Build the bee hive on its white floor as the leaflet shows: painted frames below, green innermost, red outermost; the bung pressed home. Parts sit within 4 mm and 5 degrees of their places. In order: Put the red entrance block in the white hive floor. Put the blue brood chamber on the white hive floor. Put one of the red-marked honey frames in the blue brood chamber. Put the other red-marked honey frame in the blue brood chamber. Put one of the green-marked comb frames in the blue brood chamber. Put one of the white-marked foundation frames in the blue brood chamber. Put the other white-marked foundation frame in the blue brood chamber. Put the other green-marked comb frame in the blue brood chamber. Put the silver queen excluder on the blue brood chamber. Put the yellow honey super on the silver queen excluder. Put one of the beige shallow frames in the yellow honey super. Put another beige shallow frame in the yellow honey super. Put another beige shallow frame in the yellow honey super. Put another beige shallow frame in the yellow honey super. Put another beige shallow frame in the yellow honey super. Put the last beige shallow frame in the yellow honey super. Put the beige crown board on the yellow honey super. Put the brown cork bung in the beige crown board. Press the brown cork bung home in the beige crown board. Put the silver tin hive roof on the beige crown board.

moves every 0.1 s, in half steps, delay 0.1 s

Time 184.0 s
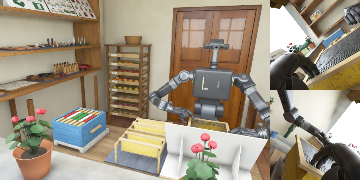C516 R598649573555577469568437462043t515518624i523576626m506577626r490540566l479539559e546638669 L644650504438578510577563488043t514482624i523425625m507423625r490460566l479461559e731632558

R483502492502490502500 L519502512500488500500
R480500486500486502500m500497499 L522502514500484500500
R480500486500486500500i500498499 L522502516500484500500m500504499
R480500486500484500500m500495499 L520500516500484500500i501501500
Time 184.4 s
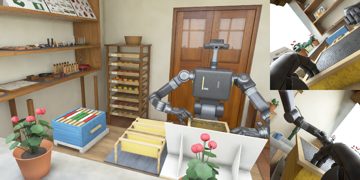C516 R595650571557578474571437468044t515518624i523576626m506578625r490540566l479539559e545638663 L647650506437577504577563495044t514482624i523424625m507422626r490460566l479461559e738635562

R478500486500484500500 L520500516500486498500m499505499
R478500486500486502500i500498500m500495499 L520500516500486498500i500502500m499506499
R483500488500488502500m500494499 L520500514500486500500
R489498491500490502500i500497500 L513498511500490500500m500507499
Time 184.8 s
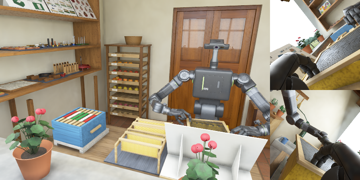C516 R591650568559578480574437475044t515518624i524577625m506578626r490540566l479539559e546638656 L650650509437578499578563502044t514482624i524424625m506422625r490460566l479461559e745636567

R498496496m500493499 L505496506500494500500i500503500e519496506
R508494499 L492496503m500507499
R516494498m500494499 L486496504
R516496498 L484498504i499500500
